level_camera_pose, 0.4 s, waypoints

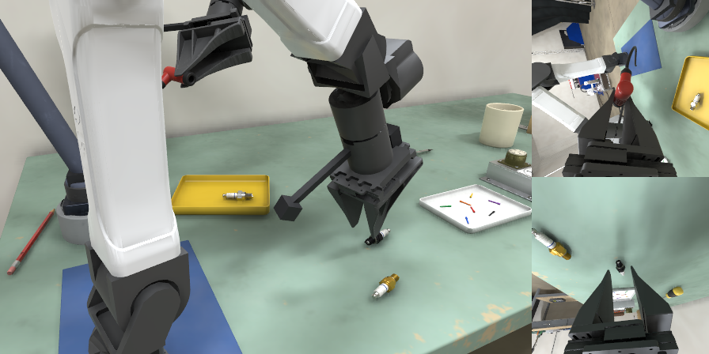R 137 284 461, 36 89 27, -61 1 79, 34. L -124 98 582, -8 50 -86, 24 85 47, 19. Camera 1124, 0 41 91, 100 0 0
R534571365536589527439501579034 L469525396492550414524585547019

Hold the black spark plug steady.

R536571366539587529438502578033 L469524395492550414524585547015
